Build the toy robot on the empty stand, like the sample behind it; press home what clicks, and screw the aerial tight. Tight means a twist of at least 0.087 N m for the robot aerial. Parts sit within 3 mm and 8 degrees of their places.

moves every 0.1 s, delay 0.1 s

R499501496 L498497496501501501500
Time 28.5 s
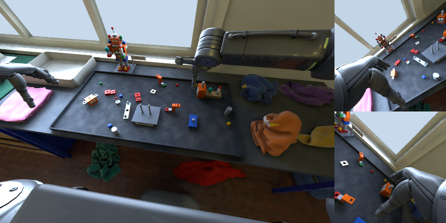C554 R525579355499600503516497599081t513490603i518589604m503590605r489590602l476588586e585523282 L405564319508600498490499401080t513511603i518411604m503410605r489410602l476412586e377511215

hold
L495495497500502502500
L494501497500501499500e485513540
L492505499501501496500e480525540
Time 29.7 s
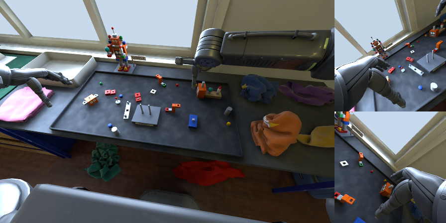C554 R524579354499600503516497599081t513490603i518589604m503590605r489590602l476588586e585523282 L410571329526597498474505404080t513511603i518411604m503410605r489410602l476412586e367538228

L545498531503522504500
L545492529503521507500e511515597
R499501495499499500500e488511510 L541487525504520510500e516502590
Re488513511 L536483522505518512500e519492583
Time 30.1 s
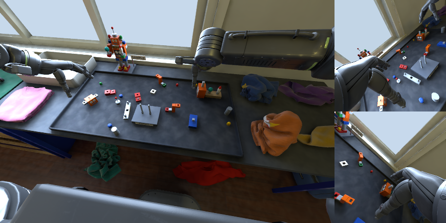C554 R524579354499600503516497599081t513490603i518589604m503590605r489590602l476588586e585523282 L423571338520598495453505412080t513511603i518411604m503410605r489410602l476412586e367544247

R498501495 L529480518505515514500e522484574
L522477515505513515500e523474565
L514480510504509512500e521473552
L509485505503506509500e519477543
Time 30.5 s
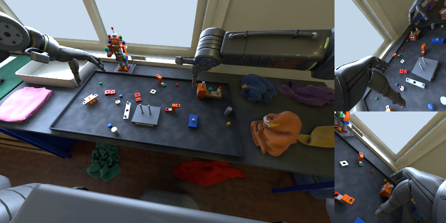C554 R524579354499600502516498599081t513490603i518589604m503590605r489590602l476588586e585523282 L431565344504600498440501420080t513511603i518411604m503410605r489410602l476412586e370541259

L504490502e516482535
hold
L501498498
hold
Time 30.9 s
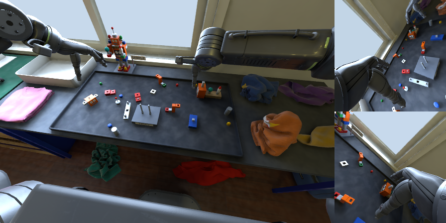C554 R524579354499600502516498599081t513490603i518589604m503590605r489590602l476588586e585523282 L432563345500600500438500422080t513511603i518411604m503410605r489410602l476412586e372539261

hold
hold
hold
L500499496
L501499495
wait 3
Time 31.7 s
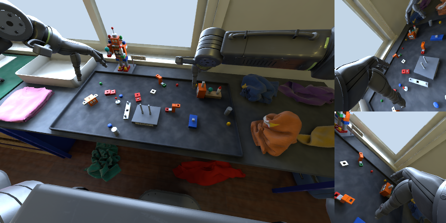C554 R524579354499600502516498599081t513490603i518589604m503590605r489590602l476588586e585523282 L432563345500600500438500422080t513511603i518411604m503410605r489410602l476412586e371539261

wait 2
Li501500500r500507501l500501501
Lm501500500r500532497l501517506
Li502500500m502500500r501553476l505544499
Lr502546458l506553476
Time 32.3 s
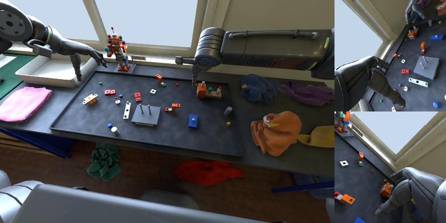C554 R524579354499600502516498599081t513490603i518589604m503590605r489590602l476588586e585523282 L432563345500600500438500422080t513510603i519411604m504410605r490442598l478431592e371539261

Lr502525460l504536460
Lr500504477
Lr500501494l500499485
Lr500500496l500499495
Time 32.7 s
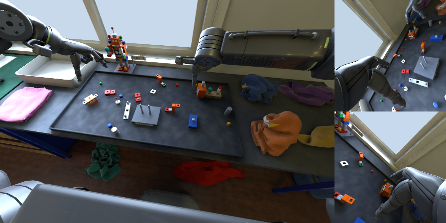C554 R524579354499600502516498599081t513490603i518589604m503590605r489590602l476588586e585523282 L432563345500600500438500422080t513511603i520411604m505410605r491466559l482467553e371539261

R501498494t500505501i500495501m500494500r500495500l500496502 L498501500501499500500t500495501i500508501m500506500
R505492492500498500500t500511501i500489501m500489500r500489500l500492504 L496504504501496500500t500489501i500514501m500511500
R518483486500495500500t500511501i500488501m500488500r500488500l500492504 L491514513502490501500t500489501i500514501m500512500
R536476478499491500500t500512500i500488500m500488500r500488500l500494503 L485529523503483502500t500487500i500511500m500512500
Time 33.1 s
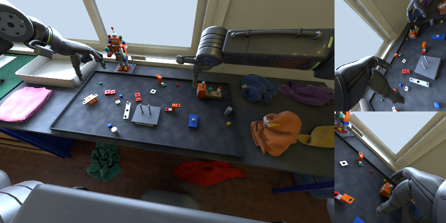C554 R526577354499600503514497599068t513499605i518579606m503580605r490580602l476581589e587522280 L431564347500600501441500419067t513501605i520424605m505420605r491467556l482467550e372539261

R555471469499487500500t500511500i500489500m500488500r500488500l501493503 L480546533505476504500t500488500i500510500m500512500
R569471462499484500500t500512500i500489500m500488500r500488500l501491502e552509457 L476560541506471505500t500490500i500504500m500510500
R576472457499481499500t500512500i500489500m500488500r500488500l500489501 L473570545506469506500i500504500m500505500
R580475454498480499500t500501500i500499500m500499500r500494500l500491500 L472575546506468507500t500495500i500503500r500500499e531502559
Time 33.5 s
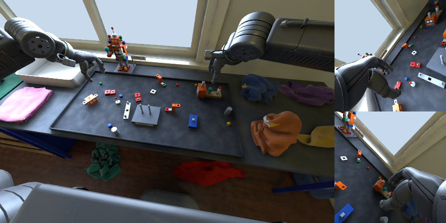C554 R545568345499600502500498600041t513512605i518565606m503566605r490566602l477570592e605522264 L424580359495600504465502406045t513490605i520432606m505432605r491467556l482467550e373541265

R582478453498479499500t501512498i500494499m500497499r500495500l500492500 L473578545505468508500t501484498i499510499m500507499r500500498l501500498e537506565
R584481453498479499500t500500499i500497500m500497500l500499500 L475580544504469508500t500498500i500502500m500502500r500500499l501500500e545510571
R582486455499480499500t500503500i500495500m500495500r500497500l500496500 L480578540504472508500t500503500i500498500
R577491458499482500500t500501500i500499500m500500501 L484573535503475507500m500497500
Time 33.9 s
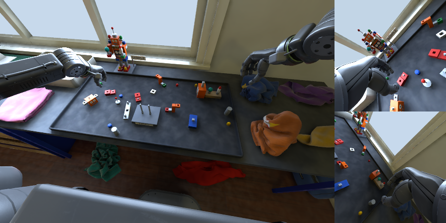C554 R570562331500600501479499598032t513517604i518561605m503562605r490561602l477565592e619530240 L416603374486599505497504400035t513484604i519436605m505435605r492467555l482467550e379543278

R565497465499485500500t501520496i500490498m500496499 L489563527502480506500
R550503473499488500500t500501500i500499500m500498500 L493550518501485505500m500499500
R533506481499492500500t500505499i500496499m500496499 L498536509501491503500
R520506487t499491502i500504501m500500501 L503524502
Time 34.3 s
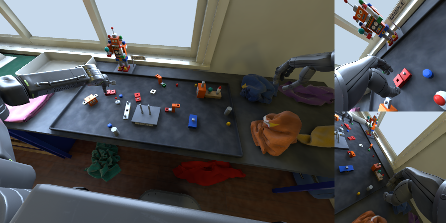C554 R587562322500600501465499594021t513524603i518557605m503559605r490560602l477562592e623538226 L411620383479598503517507402042t513488604i520433605m505433605r492467555l482467550e388548288

Rm500501500 L506514497
hold
R501500497500499500500 L510505493499502500500
Ri500501500
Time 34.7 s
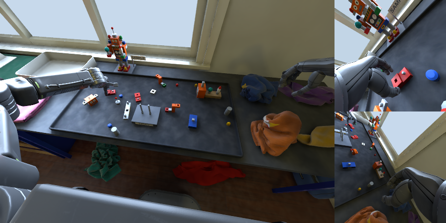C554 R590563321500600500464500593028t512519604i518559605m503560605r490560602l477562592e624539224 L410623384478598504520509402042t513488604i520433605m505433605r492467555l482467550e389550290

hold
L512503491
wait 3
R499500496 L512503492
hold
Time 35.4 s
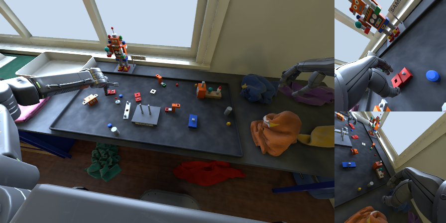C554 R590563321500600501463499593029t512519604i518560605m503560605r490560602l477562592e624539224 L410623384478597504521509403042t513488604i520433605m505433605r492467555l482467550e389550290

hold
R500499496
hold
hold
hold
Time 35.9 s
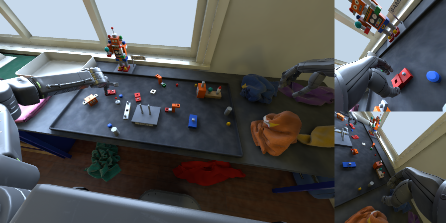C554 R590563320500600501463499593029t512519604i518560605m503560605r490560602l477562592e624539223 L410623385478597504521509403042t513488604i520433605m505433605r492467555l482467550e390550290

L512504491
L512506490498504499500
L512508490
L512510490
L512511490
L512511490
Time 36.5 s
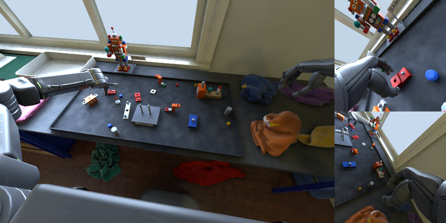C554 R590563320500600501463499593029t512519604i518560605m503560605r490560602l477562592e624539223 L410624384478597504520508402042t513488604i520433605m505433605r492467555l482467550e390550290

L512511490
L512511491
L512511491
L512511491
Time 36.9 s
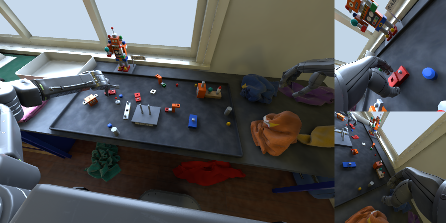C554 R590563320500600501463499593029t512519604i518560605m503560605r490560602l477562592e624539223 L410626384478597504520508402042t513488604i520433605m505433605r492467555l482467550e390551290

L512510491
L512510490
R499501497500500500500 L512503490
L513503491
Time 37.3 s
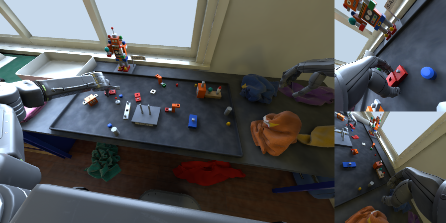C554 R590563321500600501463499593029t512519604i518560605m503560605r490560602l477562592e623539224 L410628385478597504520509402042t513488604i520433605m505433605r492467555l482467550e391552291

hold
hold
hold
hold
L512502490
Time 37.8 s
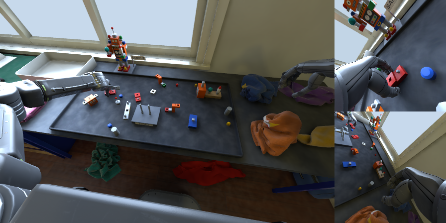C554 R590563320500600501463500593029t512519604i518560605m503560605r490560602l477562592e624540223 L410627385478597504520508402042t513488604i520433605m505433605r492467555l482467550e391552291

Lt500497500i500503500m500503500
Lt500491500i500508500m500508500
Lt500488500i500512500m500512500
L512503491t500498500i500501500m500501500
Lt500493499i500503499m500502499r500499499l500500499
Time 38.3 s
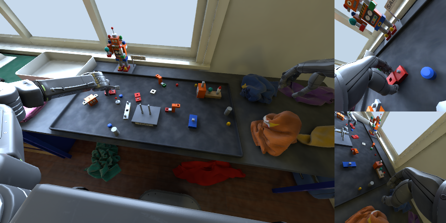C554 R590563320500600501463500593029t512519604i518560605m503560605r490560602l477562592e624539223 L410627384478597504520509402028t513481605i520441606m505441606r492467555l482467550e390552291

Lt501486496i499505498m500504497r500500498l500500498
L513502491t501482495i499509498m500508497r500500497
L514496490t501485496l501500498
L518488490499506499500t501485496i499510498m499509498r500500498l501500498
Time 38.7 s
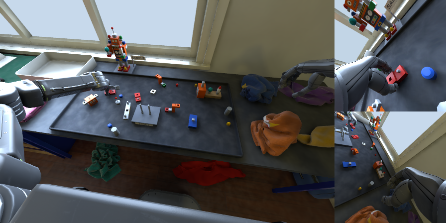C554 R590563320500600501463500593029t512519604i518560605m503560605r490560602l477562592e624540223 L410627384478597504520508402025t513479604i519441605m506440604r492467553l482467548e390552290

L531479487499513499500r500500498
L547472485499522499500t502484496r500500498l500500498
L566470481499531499500i500509498r500500498l500500498
L579471478499538499500e520491519
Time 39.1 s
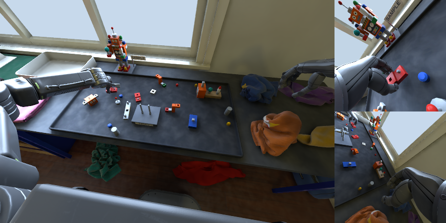C554 R590563320500600501463500593029t512519604i518560605m503560605r490560602l477562592e624539223 L419619383479597508505509401025t513479604i519442605m505442605r492467550l482467546e388549289

L588475476499543500500m500507498r500499498l500500498e525491524
L592479475499546500500e530493528
Re496491528 L594483475499547500500e536494532
L594486474498547499500e541495534
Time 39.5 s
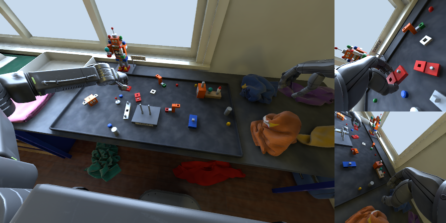C554 R589564320500600501463500593029t512519604i518560605m503560605r490560602l477562592e624540223 L444611378483597516462509408025t513479604i520442605m505441605r492466549l482467544e390545290

L595489474498547499500t501483495r500499499l500499499e549495538
L595492474499548499500
L595495474499547499500
L595497474499546498500
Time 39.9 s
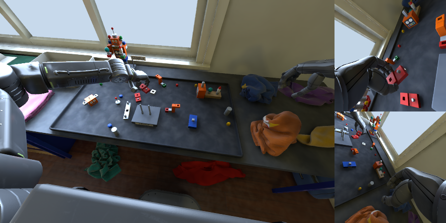C554 R590563320500600501463500593029t512519604i518560605m503560605r490560602l477562592e624539223 L472608373492598520423507436025t513479604i520442605m505441605r492465548l482466543e399542298

L596501472500547499500r499499499l500499500
L597506470501548499500
L598514466500549498500e584551530
L596522463500548498500e592558524
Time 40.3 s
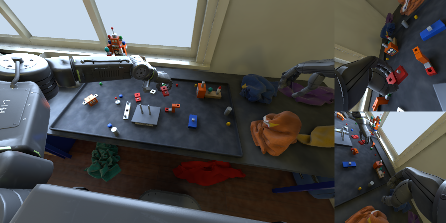C554 R589563320500600501463500593029t512519604i518560605m503560605r490560602l477562592e623539223 L500609368502597522402507480025t513479604i520442605m505441605r491464547l481465543e415546306

R499499498 L585532463500542497500e591561515
L571537463500535497500e586559506
L551536465500526497500e572552500
L536530467500518497500
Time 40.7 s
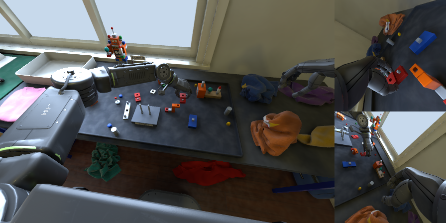C554 R589563320500600501463500593029t512519604i518560605m503560605r490560602l477562592e623539223 L520620363511598519401508515025t513479604i520442605m505441605r491464547l481465543e433559310

L525519469500513498500
L519509470
L517501471
L516497471
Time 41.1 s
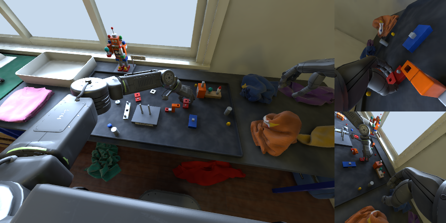C554 R589563320500600501463499593029t512519604i518560605m503560605r490560602l477562592e623539223 L523627363512598518402509519025t513479604i520442605m505441605r491464547l481465543e438564309

hold
hold
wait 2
Ri500501500
Rt500493501i500509501m500505501r500496498l500499500
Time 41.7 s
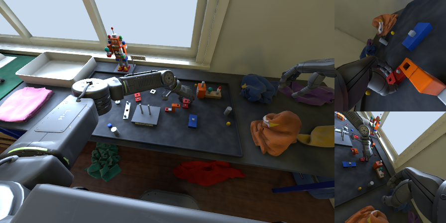C554 R589563320500600501463499593029t512519604i518560605m503560605r490560602l477562592e623539223 L522628364512598519402509518025t512479604i520442605m505441605r491464547l481465543e438565309

Rt500483501i501517501m501514502r501482487l502488496
Rt500475500i502524500m501524501r502473469l505474483
Rt501477498i502521498m502524499r502480461l505473468
Rm501517498r501492468l502484466
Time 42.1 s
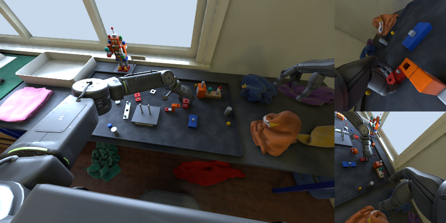C554 R589563320500600501463499593074t512496605i519584606m504582607r491534573l481537576e623539223 L522627364512598519402509518025t512479604i520442605m505441605r491464547l481465543e438565309

Rt500493498
Rl500500489 Lt503484495i498509497m500508497
Rr500500498
Rr500500498l500501498 L516492470500508498500
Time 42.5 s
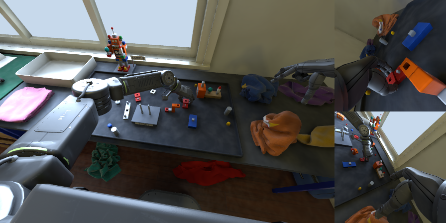C554 R589563320500600501463499593081t513489603i520589604m505590605r492534557l482532552e623539223 L522628364512598519402509518025t513479604i519442605m505441605r491464547l481465543e438565309

Rl501500499
Rl500500499
Rl501500499
hold
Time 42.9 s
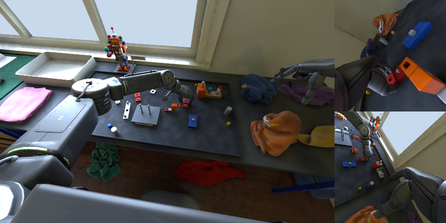C554 R589563320500600501463499593081t512489603i520589604m505590605r492534555l482533550e623539223 L522627364512598519402509517025t513479604i519441605m505441605r491464547l481465543e438565309

L516491470
hold
hold
hold
L518492468t500484496i499509498
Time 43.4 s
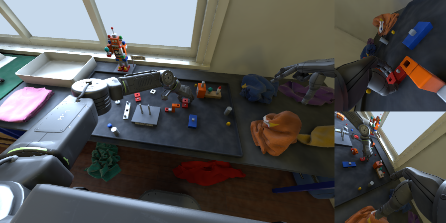C554 R589563320500600501463500593081t512489603i520589604m505590605r492534555l482533550e623539223 L522627365512598518402509517025t514479604i519441605m505441605r491464547l481465543e438565309

Rt500504501i500499500m500498500 Lt500486496i499508498m500507498
R497505498t500512501i500494501m500493500 L519492466t500493498i500504499m500503499
R494513500t500517501i500488501m500488500 L520492465501510498500t501500500i500499500m500499500
R489531503t500514500i500487500m500488500 L520492465t501501500
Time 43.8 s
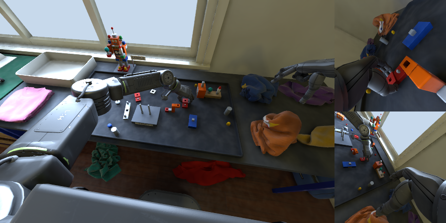C554 R589564321500600501463500593071t513500604i520582606m505583605r492534555l482533550e623540223 L522627364512598519402509517027t513480604i519441605m505441605r491464547l481465543e438565309

R483550505t500513500i500489500m500488500 Lt501501500i500498500m500498500
R478568508500501500500t500513500i500489500m500488500 L518492468500510499500t500502500i500498500m500498500
R475581509t500512500i500488500m500488500 Lt500504500i500496500m500496500
R473588509t500505500i500488500m500488500e491507553 L516487470m500497500
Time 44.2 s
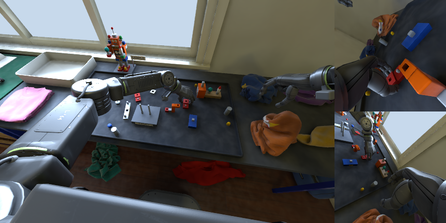C554 R584582324500600500464500593040t512515604i520567606m505568605r492534555l482533550e623542226 L523628363512598519402508519032t513482604i519438605m505438605r491464547l481465543e438565309

R473592508t500503500i500495500m500495500 L514479470500508498500t500502500i500499500m500499500r500500503l501502502
R474589507499500500500t500502500i500496500m500495500 L503466471500503499500t500506500i500495500m500495500r500501503l500501502
R475583506t501506499i500496499m500497499 L487455471499498500500t500511500i501490500m500489500r500502506l500502505
R479570503t500499500i500499500m500499500 L469445471498491501500t499516500i501484500m500484500r500501503l500501503
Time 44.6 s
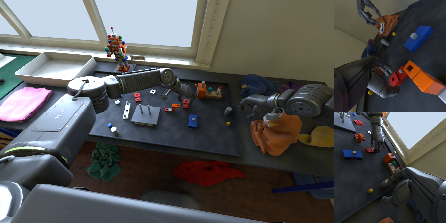C554 R576609327500600499464500593028t513519604i520560605m505560605r492534555l482533550e622545236 L520621363511598519401508515044t513489604i519432605m505432605r491465550l481466545e433561309

R483555501t500503500i500497500m500498500 L453440470496486502500r500500503e460466497
R489537499t501514496i499493498m500493498r500500498l500500498 L443439469495482502500t500508500i500493500r500500502l501500501e454463491
R493523498t500499500i500501500m501500500r500500501l500500499e487509535 L437440469495480502500m500498500l501500501e452464484
Rt500496501m500502501r500500501l500500501 L433442469494479502500r500500502l501500501e453470479
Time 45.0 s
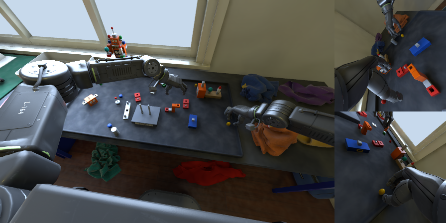C554 R572623329500600499464500593015t513527602i519555604m505556604r492534554l482533549e620550242 L502604361506598517400507493069t513501604i520420605m505420605r491466554l482467548e413546305

R497507497i501505501l500500501 L430444470494478501500l500500501e454475474
L428445472493477501500r500500501l500500502e458478471
L426447474493476501500
L425448475493475501500
